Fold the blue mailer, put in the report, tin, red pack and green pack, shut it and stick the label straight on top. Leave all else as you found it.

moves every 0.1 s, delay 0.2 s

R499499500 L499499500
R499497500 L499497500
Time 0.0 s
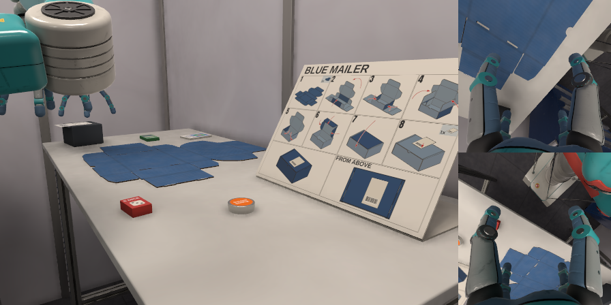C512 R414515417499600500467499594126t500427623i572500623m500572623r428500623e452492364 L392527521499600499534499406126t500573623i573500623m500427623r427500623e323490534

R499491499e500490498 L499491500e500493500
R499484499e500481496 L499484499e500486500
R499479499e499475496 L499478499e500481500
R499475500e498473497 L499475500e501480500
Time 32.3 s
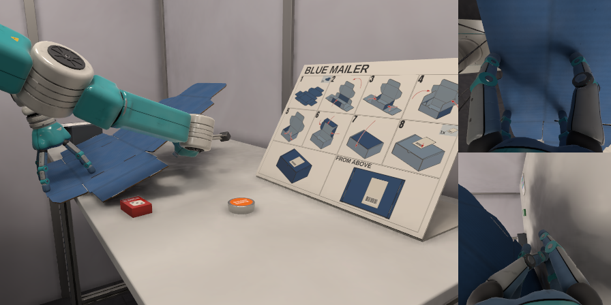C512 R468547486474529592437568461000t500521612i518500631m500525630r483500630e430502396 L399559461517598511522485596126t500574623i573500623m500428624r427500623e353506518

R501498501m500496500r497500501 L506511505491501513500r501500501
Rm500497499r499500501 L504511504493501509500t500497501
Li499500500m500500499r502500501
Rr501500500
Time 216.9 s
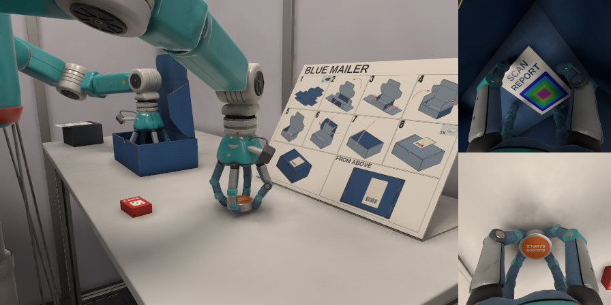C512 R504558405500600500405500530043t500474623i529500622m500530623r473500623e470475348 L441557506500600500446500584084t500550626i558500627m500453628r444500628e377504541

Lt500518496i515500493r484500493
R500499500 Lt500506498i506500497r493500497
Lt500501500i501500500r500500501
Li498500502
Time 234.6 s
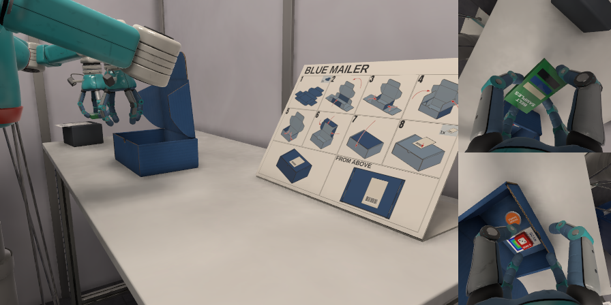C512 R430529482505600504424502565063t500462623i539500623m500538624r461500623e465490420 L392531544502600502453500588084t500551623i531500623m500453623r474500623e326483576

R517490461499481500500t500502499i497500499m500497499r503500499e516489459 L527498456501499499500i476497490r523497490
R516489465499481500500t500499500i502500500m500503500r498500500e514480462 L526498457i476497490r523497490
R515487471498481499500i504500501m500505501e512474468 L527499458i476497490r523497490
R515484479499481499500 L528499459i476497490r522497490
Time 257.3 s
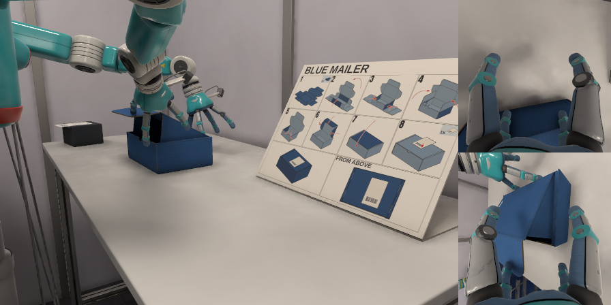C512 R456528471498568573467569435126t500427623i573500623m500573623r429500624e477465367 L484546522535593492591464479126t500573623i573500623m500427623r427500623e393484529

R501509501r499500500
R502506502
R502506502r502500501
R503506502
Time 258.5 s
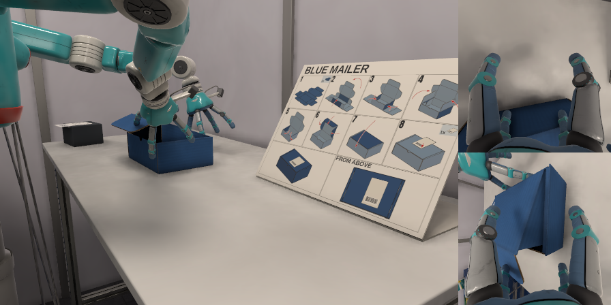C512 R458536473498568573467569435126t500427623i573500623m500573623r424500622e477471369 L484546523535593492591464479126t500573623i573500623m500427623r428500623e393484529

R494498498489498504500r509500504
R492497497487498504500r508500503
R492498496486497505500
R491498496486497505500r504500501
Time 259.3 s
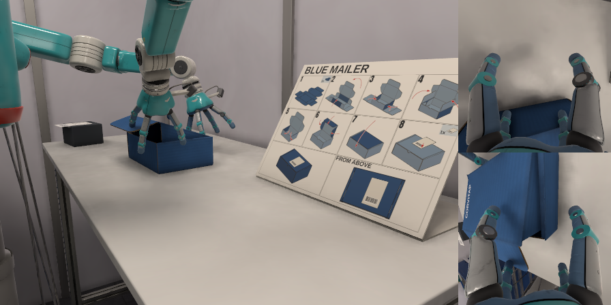C512 R453536470485586548465541416126t500427623i573500623m500573623r433500625e478453383 L484546523535593492591464479126t500573623i573500623m500427623r428500623e393484529

R488497492500500490500r496500499
R492499495503501490500r497500499
R498500499503500494500r498500499
R500501501r498500499
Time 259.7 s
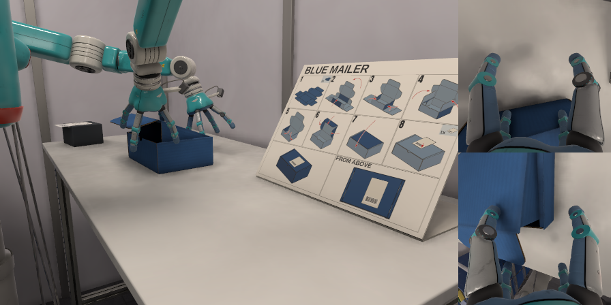C512 R449535467490590542469537412126t500427623i573500623m500573623r429500624e477447388 L484546523535593492591464479126t500573623i573500623m500427623r427500623e393484529

R500500500501500499500
Rt500502501
hold
hold
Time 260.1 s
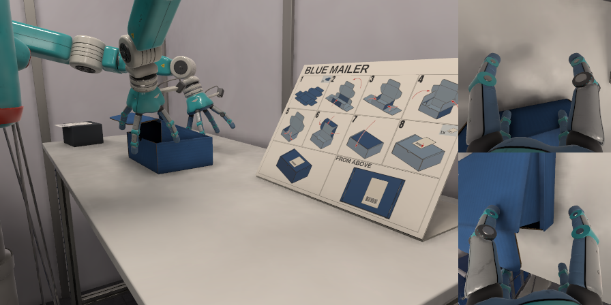C512 R450536468493589544471541413126t500426623i573500623m500573623r428500623e477448388 L484546523535593492591464479126t500573623i573500623m500427623r427500623e393484529

R501500501502500496500
R503501502505500491500t500502501
R504501502507500489500
R505501503507500490500e502515496
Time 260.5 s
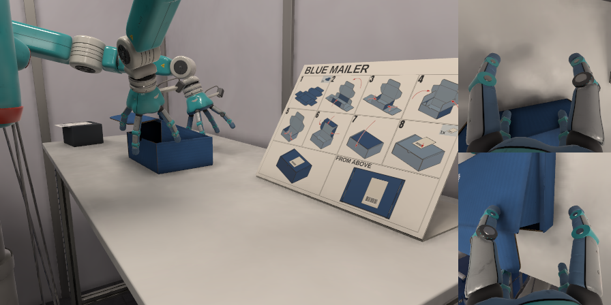C512 R450536468497589546473544414126t500427623i573500623m500573623r427500623e478449388 L484546523535593492591464479126t500573623i573500623m500427623r427500623e393484529

R505501504506500491500e502513497
R506500505506500492500r501500501e501513498
R507500505505500493500r502500501e501511498
R508500505504501494500e501508499
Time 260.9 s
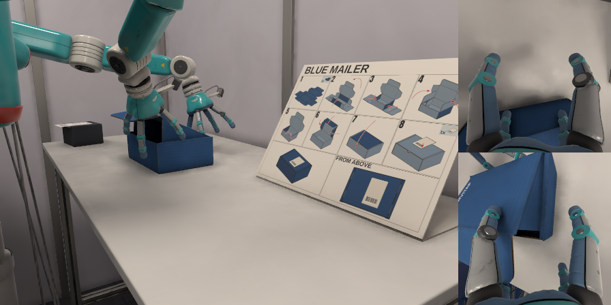C512 R453537470509583555480555419126t500428623i573500623m500573623r426500622e478455386 L484546523536593492591464479126t500573623i573500623m500427623r428500623e393484529

R509501506504500495500r504500502
R509501506504500496500
R506501503502500497500r505500502
Lr497500498
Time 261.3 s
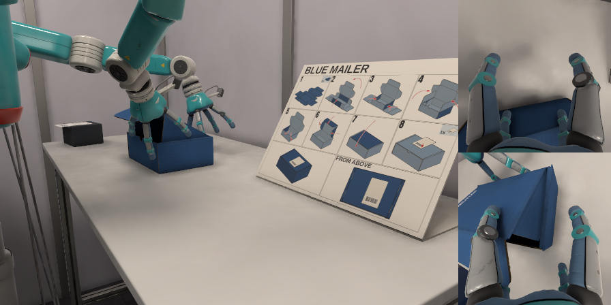C512 R456537472515578561486563423126t500427623i573500623m500573623r425500622e479459385 L484546523535593492591464479126t500573623i573500623m500427623r429500624e393484529

Rr506500503 Lr496500498
Rt500503501r505500502 Lr495500498
R500500500 Lr494500498
R495498496498501502500r505500502
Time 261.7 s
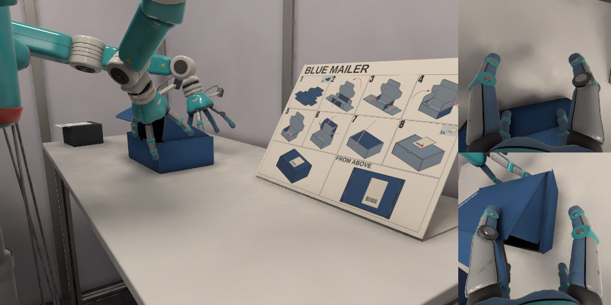C512 R457537473517576562487564424126t500426623i573500623m500573623r426500623e479461384 L484546523535593492591464480126t500573623i573500623m500427623r430500624e393484529

R489496492496500503500 Lr494500498
R488495492494500505500 Lr495500498
R490495494493500508500t500503501r499500500 Lr499500499
R492496495493500510500r497500499e498481506 Lr502500500
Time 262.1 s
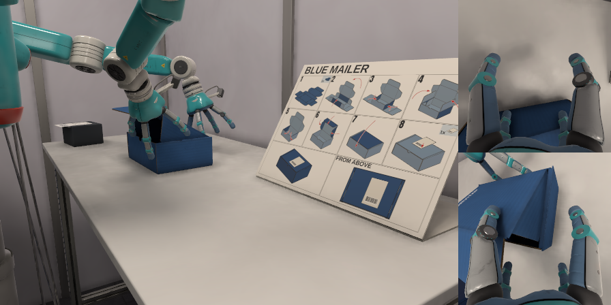C512 R454536471515579560485561422126t500427623i573500623m500573623r430500624e479460384 L484546522535593492591464479126t500573623i573500623m500427623r425500622e393484529

R493496495494500509500e498481505 Lr503500501
R494496496494500509500r498500499
R495496497493500510500
R496496498493500511500
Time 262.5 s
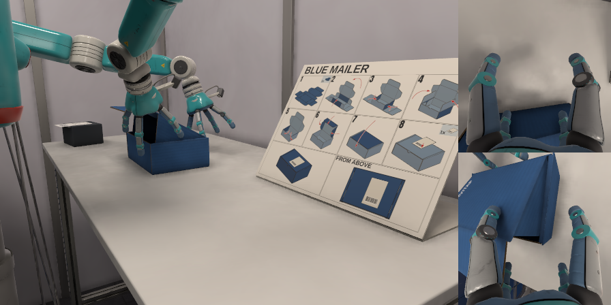C512 R451535468502586551476550417126t500427623i573500623m500573623r428500624e478450386 L484546523535593492591464479126t500573623i573500623m500427623r427500623e393484529

R496496498493500510500t500504501r499500499
R498496499492500510500
R499495500492499510500t500506502e496488511
R500496501495500507500t500507503e498493506
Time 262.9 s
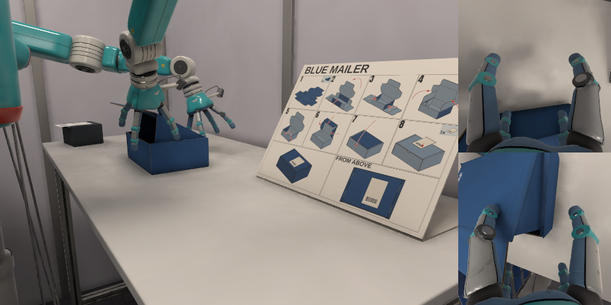C512 R450534468491590543470539413126t500425622i573500623m500573623r427500623e477445388 L484546522535593492591464479126t500573623i573500623m500427623r427500623e393484529

hold
Rt500507503
Rt500508503r500500501
R499501499499500499500
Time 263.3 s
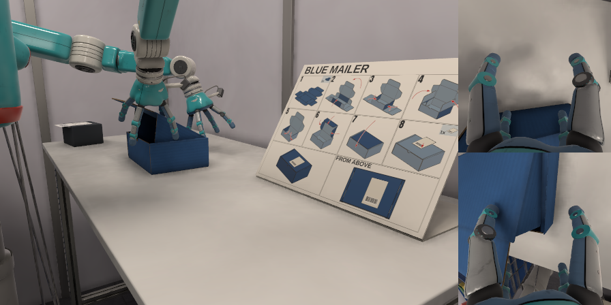C512 R450532468483591539468532411126t500425622i573500623m500573623r427500622e476442390 L484546522535593492591464479126t500573623i573500623m500427623r427500623e393484529

R498498497502500494500t500508503r501500501
R498494494505500488500t500508503r502500501
R498487490507500486500r502500501
R500482486508501487500
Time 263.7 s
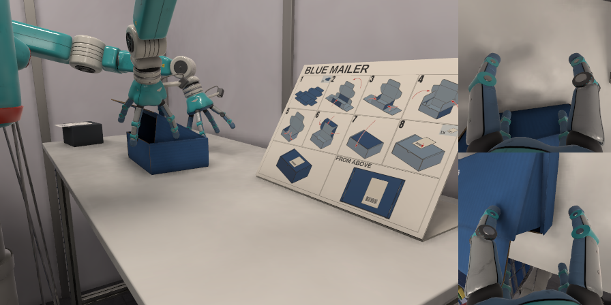C512 R450532467489590542471537412126t500428623i573500623m500573623r426500623e476441390 L484546523535593492591464479126t500573623i573500623m500427623r427500623e393484529

R501486482506505494500t500501501r501500500e500501474
R501492480504510502500t500499500
R501496479504512506500t500497499
R502497478503512506500t500496498
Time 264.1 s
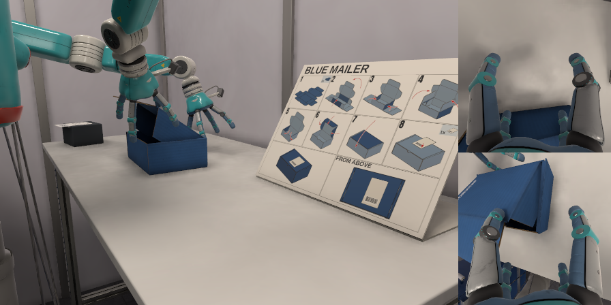C512 R450526461504586550472549418126t500433625i573500623m500573623r428500624e476440381 L484546522535593492591464479126t500573623i573500623m500427623r427500623e393484529

R502497479501510507500t500496498r499500500
R501497481499509508500
R501498481497509508500
R501498482497508508500e493492486
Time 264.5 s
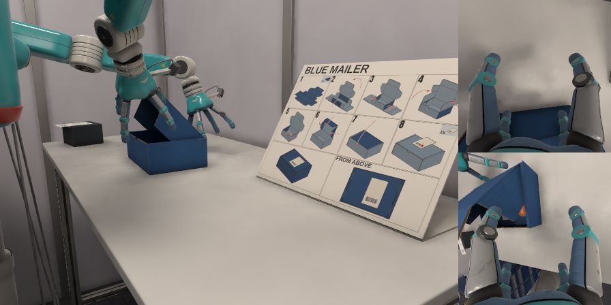C512 R451525452504585552454548426126t500428623i573500623m500573623r427500623e475443368 L484546522535593492591464479126t500573623i573500623m500427623r427500623e393484529

R501498489
R500498497499501501500
hold
R499498500500500500500
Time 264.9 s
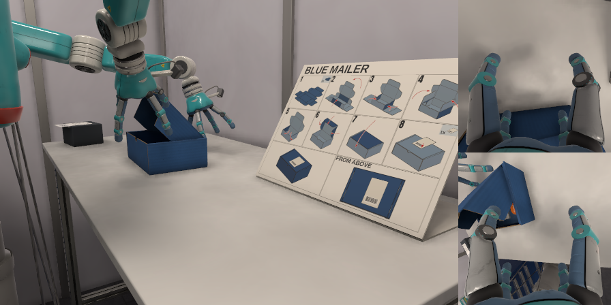C512 R452525446501587550443541429126t500427623i573500623m500573623r427500623e472440362 L484546522535593492591464479126t500573623i573500623m500427623r427500623e393484529

hold
R497496499498502503500 L500498497500501500500
R496495500496504505500 L501498495500502500500
R495494501495505506500 L501498494500502500500
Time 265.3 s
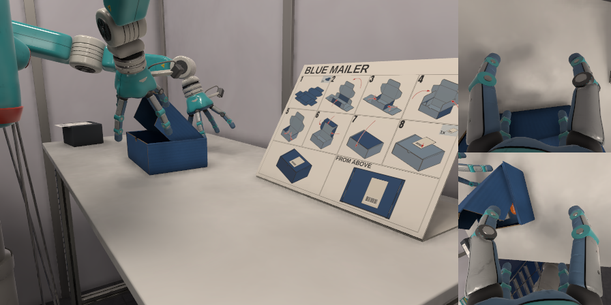C512 R452525446501587549442540429126t500427623i573500623m500573623r427500623e472440362 L484546522535593492591464479126t500573623i573500623m500427623r427500623e393484529

R495493500494506507500 L501498494500502500500
R494492500493508509500 L501498495501502500500
R493491501492509510500 L501498494501502500500
R492490501491509511500 L501498492500503500500
